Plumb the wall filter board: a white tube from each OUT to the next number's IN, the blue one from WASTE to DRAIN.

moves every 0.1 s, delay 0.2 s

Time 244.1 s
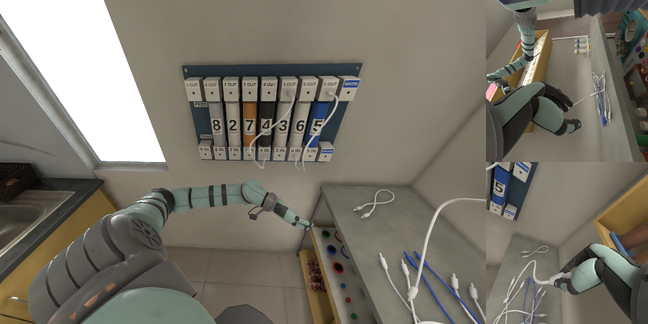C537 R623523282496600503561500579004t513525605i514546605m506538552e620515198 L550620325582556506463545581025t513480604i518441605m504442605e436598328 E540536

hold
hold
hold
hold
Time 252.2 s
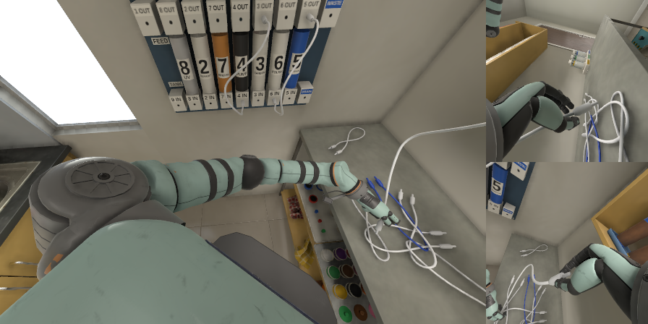C553 R614517300495600503551500586004t512525605i514546605m506538552e622509216 L609629290565574484462551577014t513474604i518447606m504447605e503590309 E532552

Lt500496500i500506500m500505500
Li500501500m500505500
Rt506528488 Lt500500499m500505500
Li499500499m500505500
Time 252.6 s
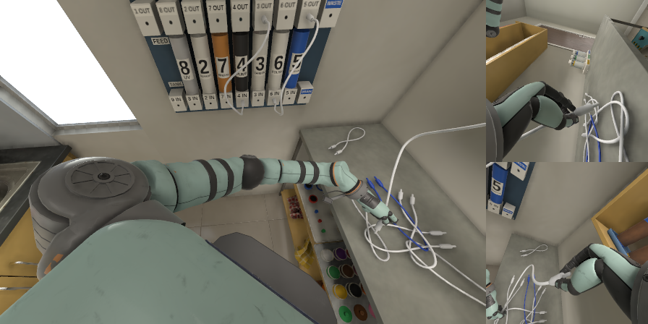C553 R614517300495600503551500586004t511525604i514546605m506538552e622509216 L609629290565574484462551577005t513471605i518453606m504453605e503590309 E532552

Lm500506500
Lt500496499i500505499m500501499
Lt501491498i500507498m500501498
Lt501490497i500508497
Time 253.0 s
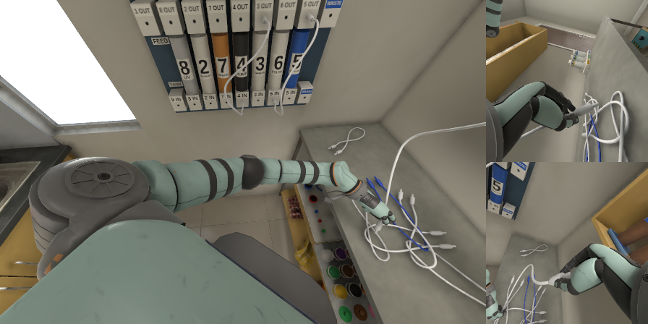C553 R614517300495600503551500586004t513525605i514546605m506538552e622509216 L609629290565574484462551577003t513471604i518452606m504459606e503590309 E532552

Lt501492498i499506498
Lm500501499
hold
hold
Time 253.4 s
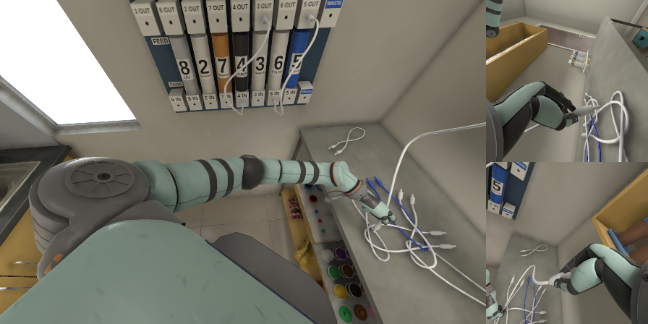C553 R614517300495600503551500586004t513525605i514546605m506538552e622509216 L609629290565574484462551577001t513469604i518453606m504459605e503590309 E532552

hold
hold
hold
hold
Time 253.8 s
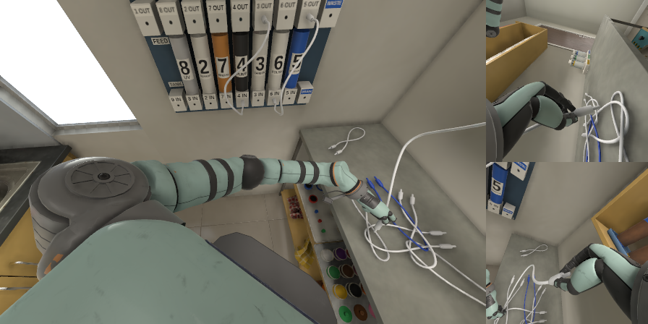C553 R614517300495600503551500586004t514525605i514546605m506538552e622509216 L609629290565574484462551577001t512469604i518453606m503458605e503590309 E532552

hold
R495505505500495501500 L490481509507506502500
R493512510500491501500 L482464518515512505500
R492514512500489501500 L479459522517514506500
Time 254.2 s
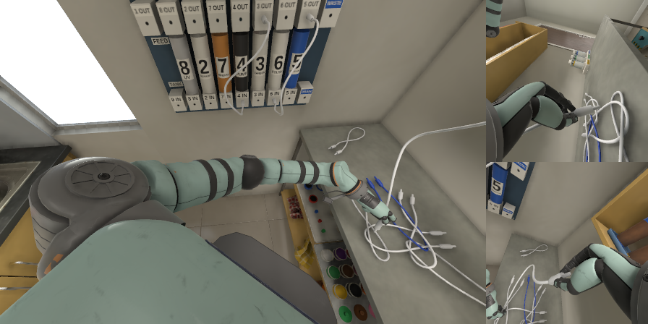C553 R614517300495600503550500586004t514525605i514546605m506538552e622509216 L608628290565574484463550578001t512469604i518453606m503458605e503590309 E532552

R491515512500489501500 L479459522516515507500
R492514511500489501500 L480459521516515507500
R493514509501489501500 L480459520516514506500
R492514509501489501500 L480460519516514506500
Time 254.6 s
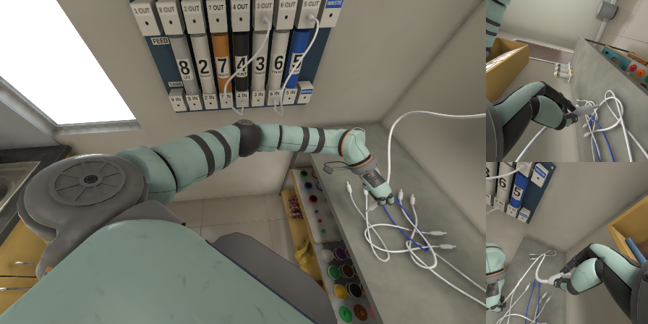C553 R611525305493600501535501594004t514525605i514546605m506538552e624514219 L600612300555583491478525594001t513469604i518453606m503459605e501573323 E532552

R491514510500489501500 L480461518516513506500
R492514511500489502500 L479461519516512506500
R492515512500489501500 L478461520516512506500
R492514512500489501500 L477461520516512506500
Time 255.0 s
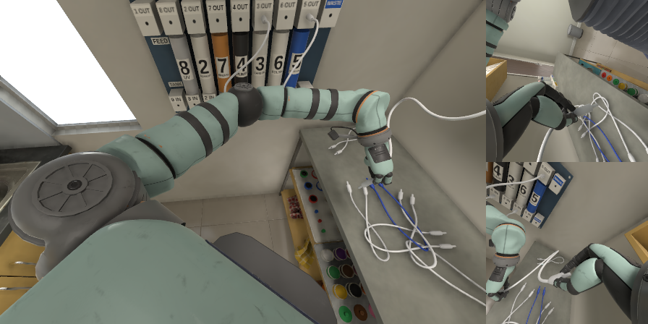C553 R608531310491600500519501598004t514525605i514546605m506538552e625519222 L591595309546589502496500600000t513469604i518453606m503459604e500554330 E532552

R492514511500489501500e500510511 L476460519516512506500
R492514511500489501500 L475459519517512506500
R492514511500489501500 L475458519518512506500
R492514510500489501500 L474457520518511506500
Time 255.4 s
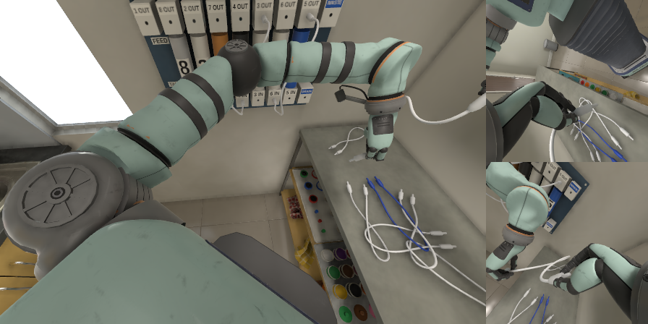C553 R606539315490599498502502600004t515525605i514546605m506538552e626524226 L581579318540590516515476596000t512469604i518453606m503459604e498535331 E532552

R492515511500489501500 L472457520518511506500
R492515511500489501500t501528488i505476487 L471458520518511506500
R492514511501490501500 L471458519518511506500
R492514511500490501500 L472459519517510506500
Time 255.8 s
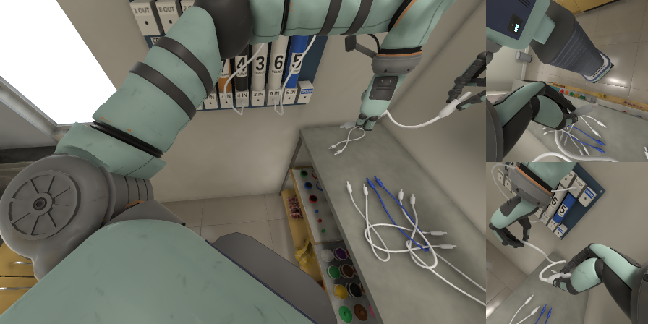C553 R603546320488599496484502599004t515525605i514546605m506538552e625529232 L570561328537587534534454582000t512469604i518453606m503459604e493517328 E532552

R491514511500489501500 L472461518517510505500
R492514511500489501500 L473461518517510505500
R492514511500489501500 L473461518517509505500
R492515511500489501500 L473462518517509505500
